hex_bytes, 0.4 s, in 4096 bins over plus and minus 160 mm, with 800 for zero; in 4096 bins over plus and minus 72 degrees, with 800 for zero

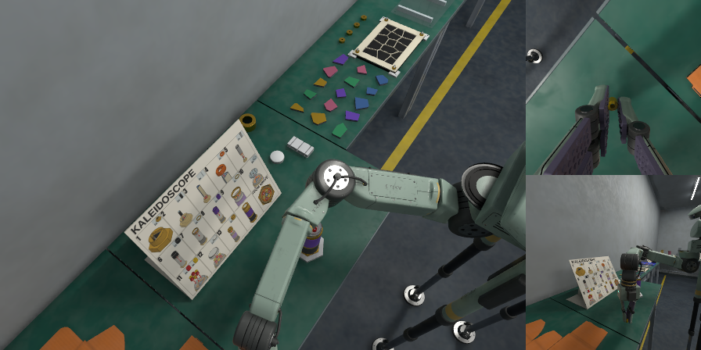R -37 1043 129, 0 100 0, -100 0 -9, 9. Base. Camera 1088, -2 85 52, 100 3 0

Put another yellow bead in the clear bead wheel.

4C75B8501800800800EEF800800800
